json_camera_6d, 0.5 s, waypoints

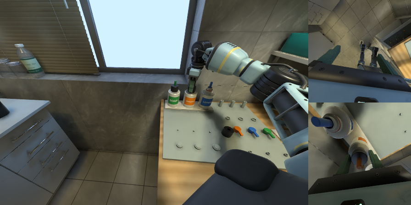R 222 -86 634, 0 80 59, -47 52 -71, 53. L -321 102 45, 0 80 60, 84 -32 44, 110. Base. Head -33 36. Camera 459, 0 -80 -59
{"right": {"position": [0.222, -0.086, 0.634], "rotation": [0.882, 0.282, -0.378, -0.471, 0.523, -0.710], "gripper": 0.053}, "left": {"position": [-0.321, 0.102, 0.045], "rotation": [-0.544, -0.499, 0.674, 0.839, -0.324, 0.437], "gripper": 0.110}, "base": [0.000, 0.000, 0.000], "head": [-0.574, 0.637]}

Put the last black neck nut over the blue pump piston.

{"right": {"position": [0.222, -0.113, 0.615], "rotation": [0.882, 0.282, -0.378, -0.472, 0.522, -0.711], "gripper": 0.053}, "left": {"position": [-0.321, 0.102, 0.045], "rotation": [-0.544, -0.499, 0.674, 0.839, -0.324, 0.437], "gripper": 0.110}, "base": [0.000, 0.000, 0.000], "head": [-0.574, 0.637]}
